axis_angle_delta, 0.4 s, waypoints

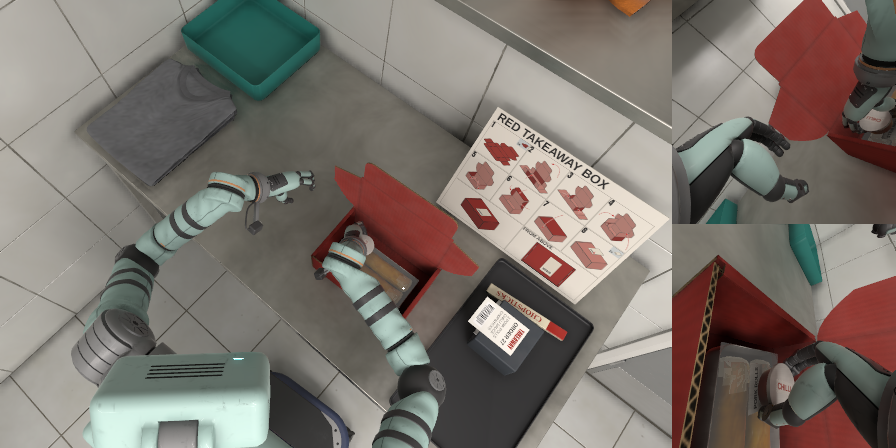R 552 59 49, 23 -30 -93, 79 62 0, 45, tips 13 10 104, 18 66 105, 4 67 105. L 531 224 180, 31 -14 -94, -86 38 -34, 43, tips 12 -11 104, 18 -67 105, 4 -67 105. Base. Camera 154 -128 1185, 33 22 -92, 57 -82 1

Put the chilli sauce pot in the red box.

right position: 0.0 0.0 0.0; gripper: 5.0; thumb: 0.0 -0.3 0.0; index: 0.0 0.3 0.0; middle: 0.0 0.4 0.0
left position: 0.0 0.0 0.0; thumb: 0.0 0.0 0.0; index: 0.0 0.0 0.0; middle: 0.0 0.0 0.0
base: 0.0 0.0 0.0
